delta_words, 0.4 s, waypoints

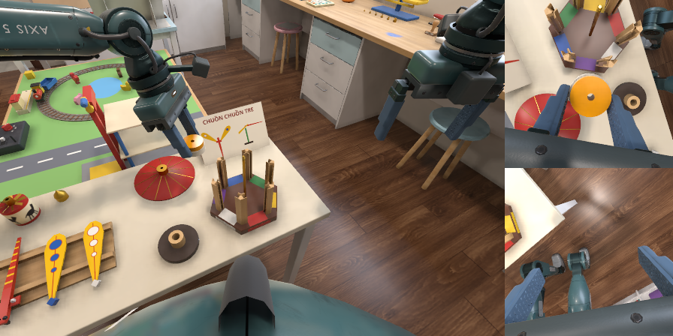R 272 247 314, -1 100 0, 100 1 2, 110. L -127 321 371, 27 96 -5, -14 -1 -99, 45. Base. Camera 1260, 0 73 68, 100 0 0

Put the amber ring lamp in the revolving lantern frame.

R right 0 L right 100 down 2 near 5 ccw 4 close 6 B500500500
